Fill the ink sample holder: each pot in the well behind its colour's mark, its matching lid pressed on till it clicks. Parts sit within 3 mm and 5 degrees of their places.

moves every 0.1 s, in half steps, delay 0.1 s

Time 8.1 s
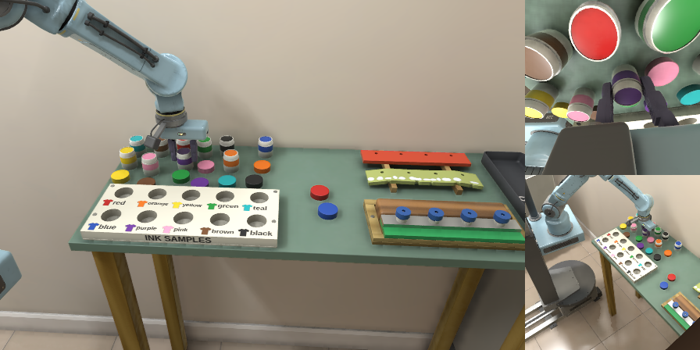C534 R450631450500600500600500495036e396531412

hold
hold
hold
R500496500
R501482496
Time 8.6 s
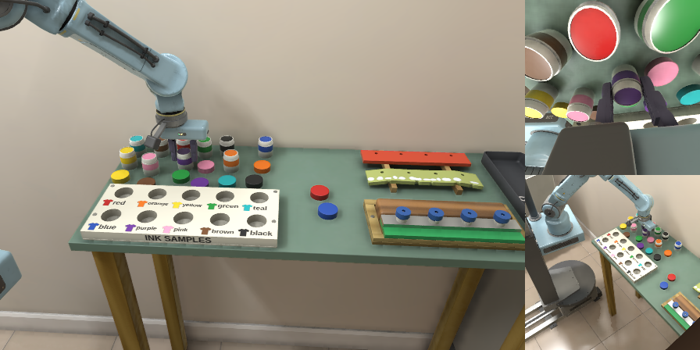C534 R450631450500600500600500495036e396531412

R498468489
R495462471
R490464450
R488470423
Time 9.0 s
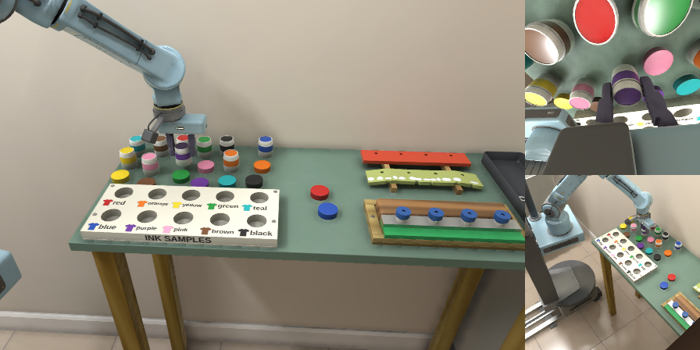C534 R449624446500600500600500495036e392526407

R486476406
R481482395
R481486393
R482494391
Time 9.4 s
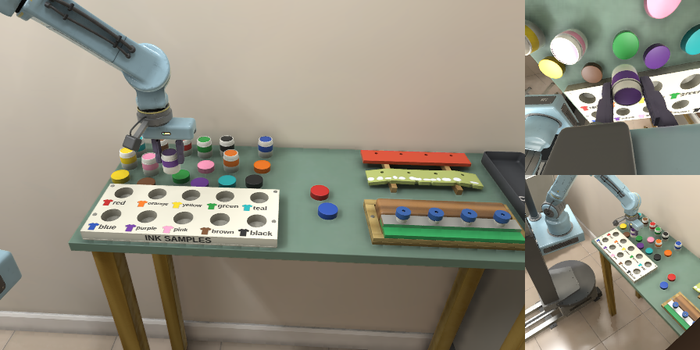C534 R445619426500600500600500495036e386518395

R484500392
R484506405
R487510425
R492514448
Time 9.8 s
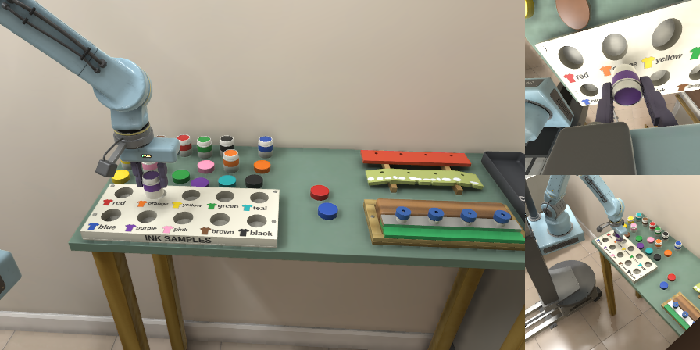C534 R442619406500600500600500495036e383515387

R496516469
R498514486
R498510496
hold
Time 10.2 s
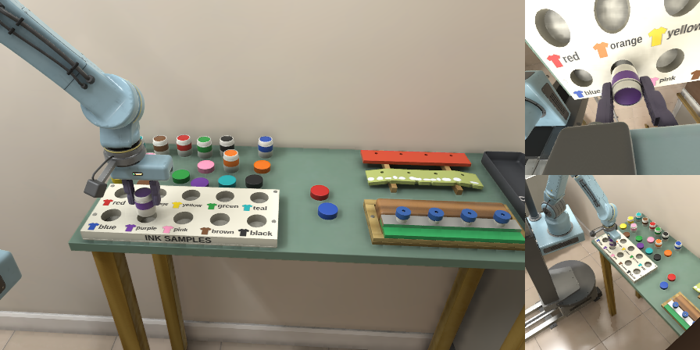C534 R441622398500600500600500495036e383515384

hold
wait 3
R500506500
R500514500
R500524500
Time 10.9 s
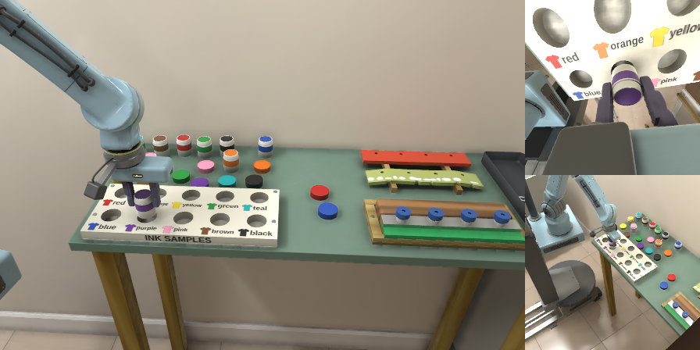C534 R440623398500600500600500495036e384515384

R500528500
R502524501
R500518500
hold
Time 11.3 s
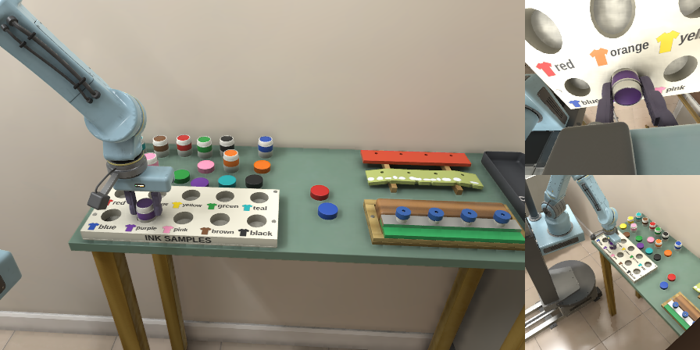C534 R441629398499600500600501495036e388517385

hold
hold
R500502500500500500510
R500502500500500500507
hold
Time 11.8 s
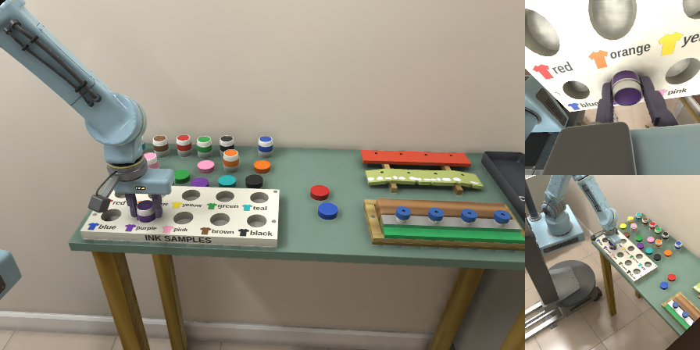C534 R441630398500600500600500495036e388517385

hold
R500498500
R498492499
R498478499
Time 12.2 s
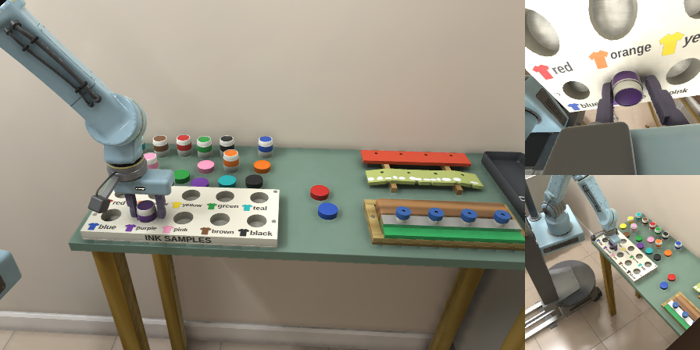C534 R440630398500600500600500495043e388517385

R499462502
R497456510
R495462524
R490472543
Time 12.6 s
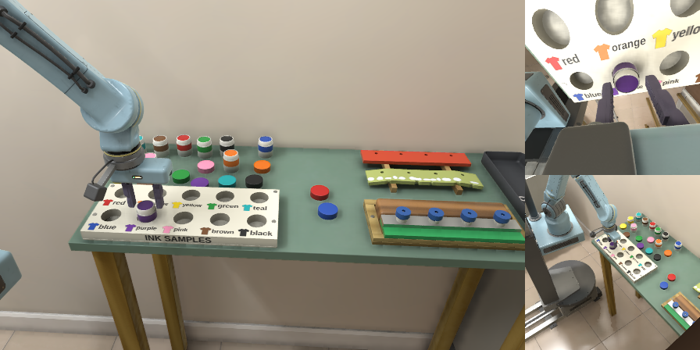C534 R440623399500600500600500495043e383515384

R486480565
R480488585
R478494599
R476500605
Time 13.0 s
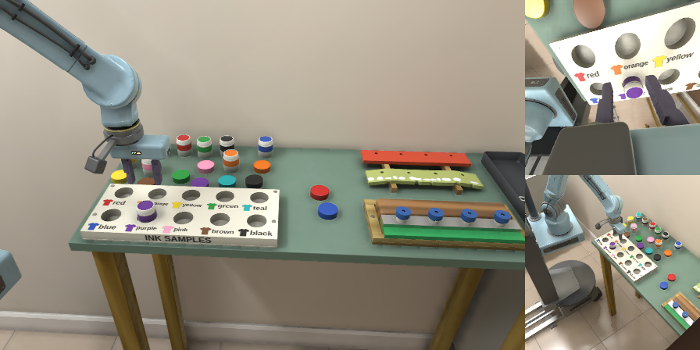C534 R437618415500600500600500495043e379514391

R477504606
R478510599
R480512583
R486516562
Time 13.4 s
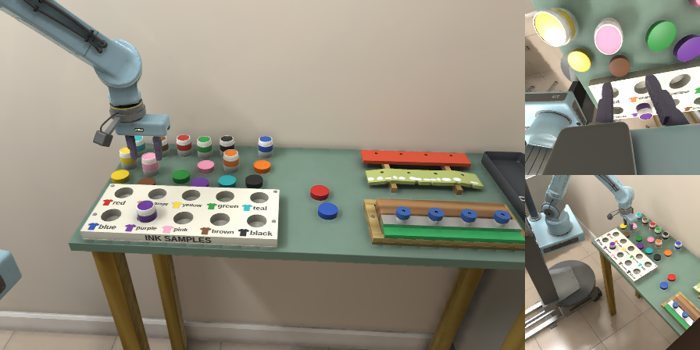C534 R432619435500600500600500495043e380516398

R491518541
R496514522
hold
hold
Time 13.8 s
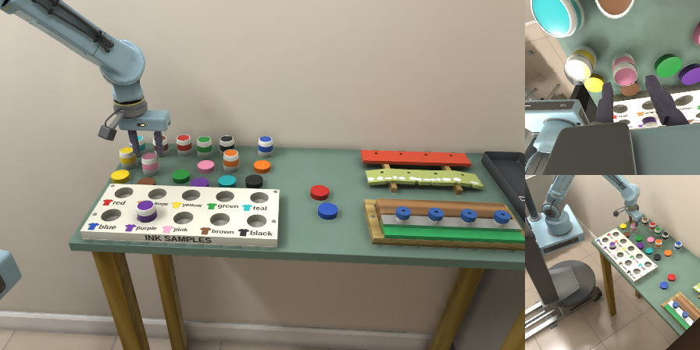C534 R430622444500600500600500495043e381519404

hold
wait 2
R500510500
R500520500
R500530500
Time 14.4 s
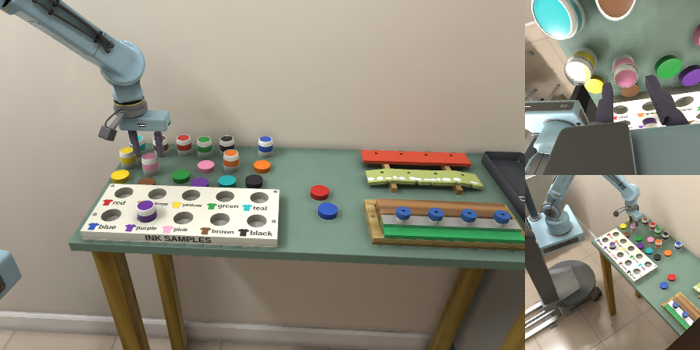C534 R430623445500600500600500495043e381519405

R498532499
R500526500
R500520500
R501512498
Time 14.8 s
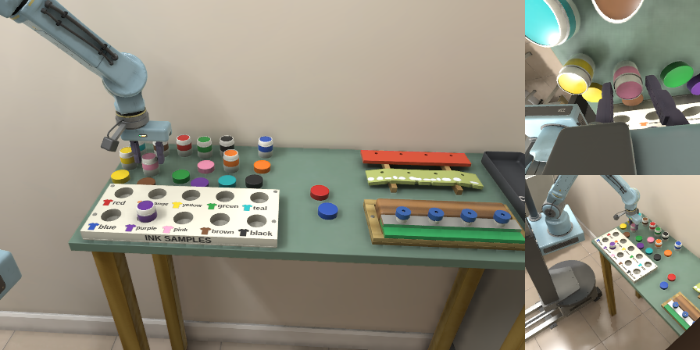C534 R430629445500600500600500495043e384522407

R503504500
hold
hold
R500500500501500498492
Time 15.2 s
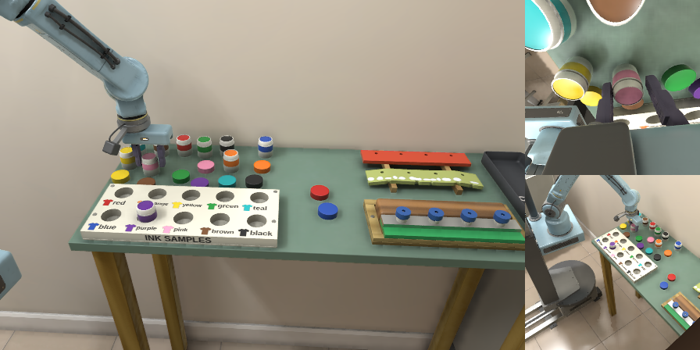C534 R430630444500600500600500495043e385522407

hold
R500500500500500500500
R500500500499500502496
hold
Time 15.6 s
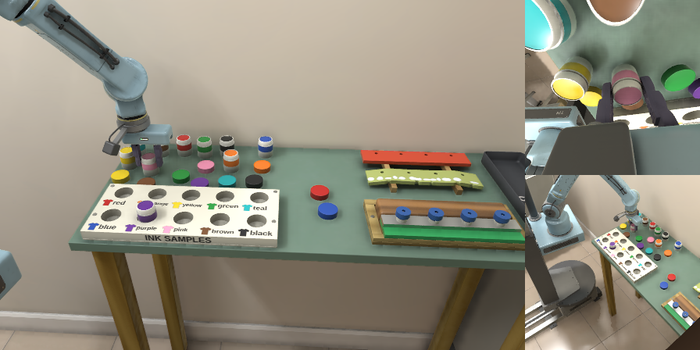C534 R430630444500600500600500495036e385522407

hold
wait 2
R500498500
R502484497
R504470491
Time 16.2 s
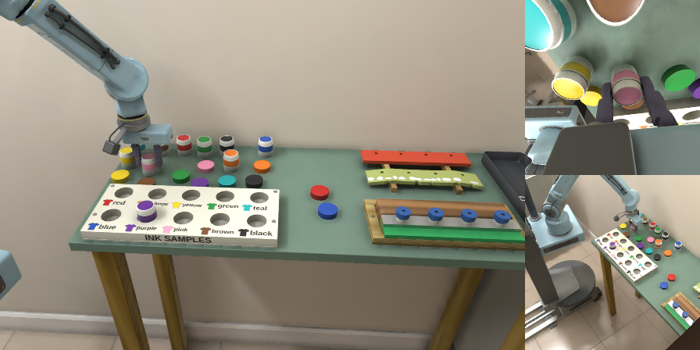C534 R430630444500600500600500495035e385522407

R513462477
R522464464
R534470445
R541476433
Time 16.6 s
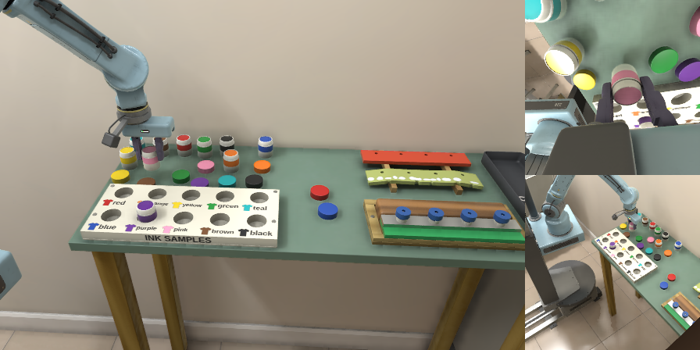C534 R434622438500600500600500495035e383519403

R545480424
R548484421
R549490419
R549496422
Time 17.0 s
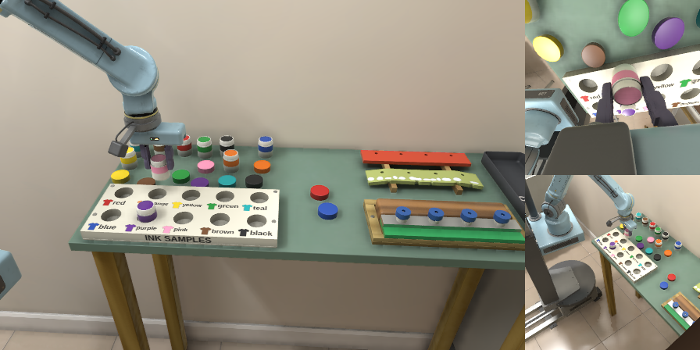C534 R444618422500600500600500495035e385518394

R548500421498500499500
R546504422
R542508431
R534512445
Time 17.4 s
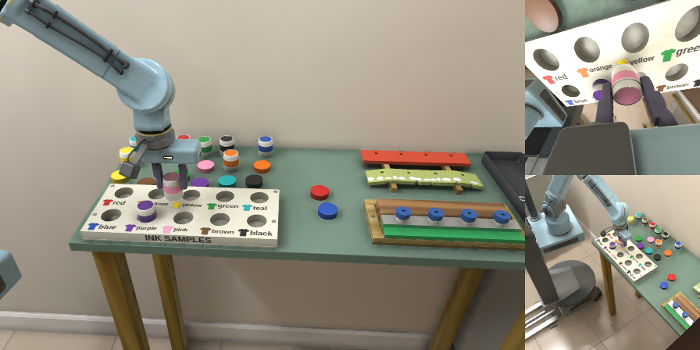C534 R454619405500600500600500495035e390519388

R523516463
R514516478
R506512489
R501508498
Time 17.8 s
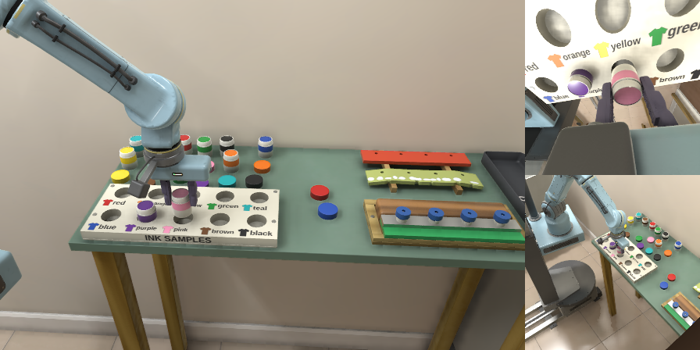C534 R458622397500600500600500495035e394521385

R500504500
hold
hold
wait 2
R499506502
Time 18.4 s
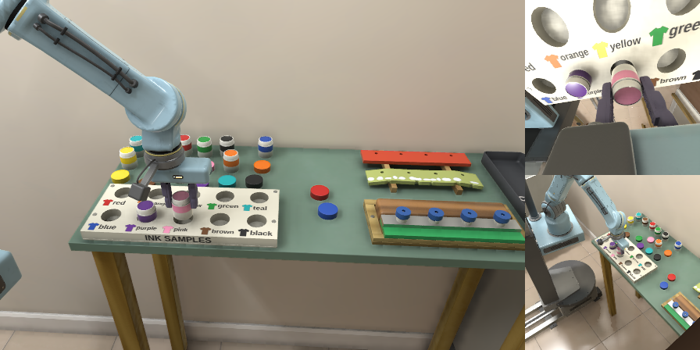C534 R458623397500600500600500495035e395521385

R499514502
R500524500
R500528500
R500526500
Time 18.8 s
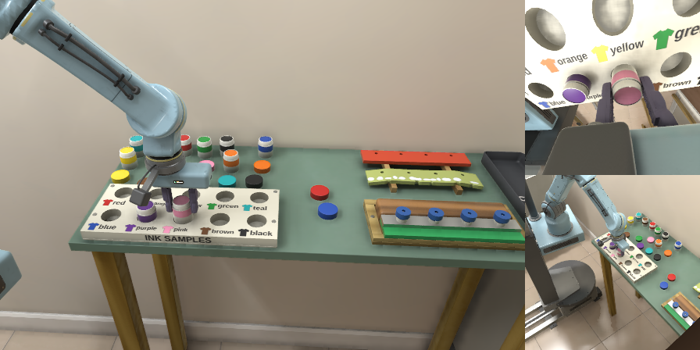C534 R458627397500600500600500495035e396522385

R500518500
R500508500
hold
hold
R500500500
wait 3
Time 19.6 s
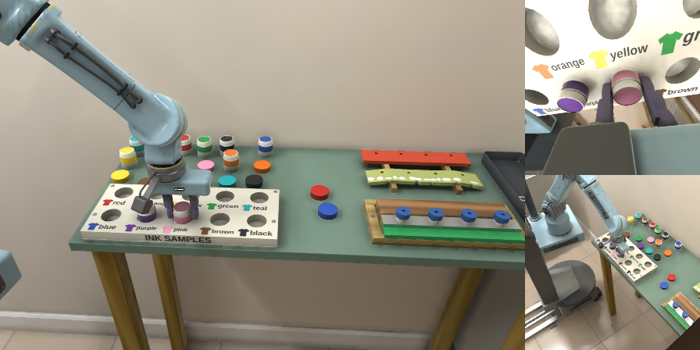C534 R458629397500600500600500495035e398524386

R500500500500500500510
R500500500500500500507
hold
hold
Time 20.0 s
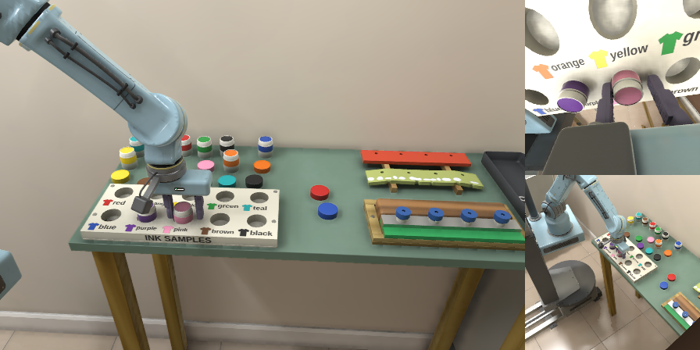C534 R458629397500600500600500495043e398524386

R500498500
R497494500
R497484500
R497466500
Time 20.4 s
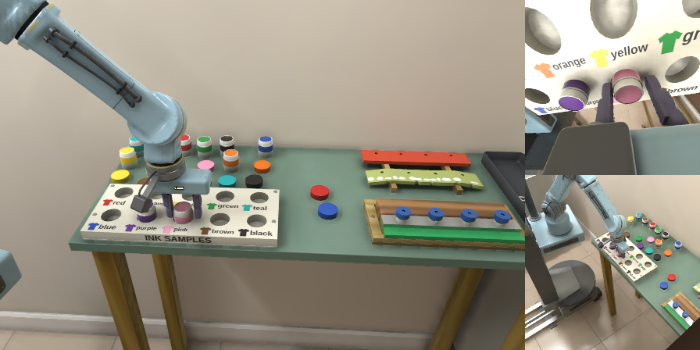C534 R458629397500600500600500495043e398523385

R501456506
R507460518
R513468535
R519476555
